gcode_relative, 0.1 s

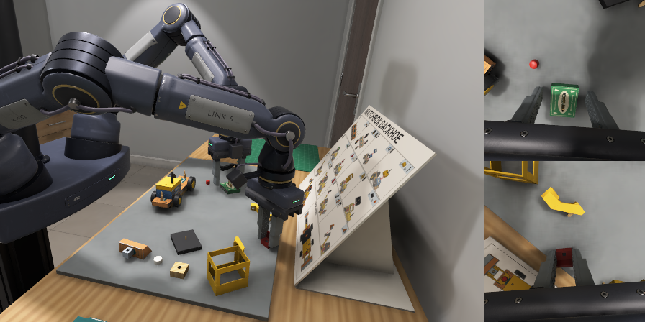R 658 -124 29, 0 0 -100, -76 65 0, 22. L 514 108 35, 0 0 -100, 77 64 0, 61. Base. Camera 686 -623 369, -17 92 -35, 98 21 7

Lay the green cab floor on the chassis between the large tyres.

T1 G91 G1 X0.0 Y0.0 Z0.0 A0.0 B0.0 C0.0 S17.7
T2 G91 G1 X0.5 Y0.1 Z-3.3
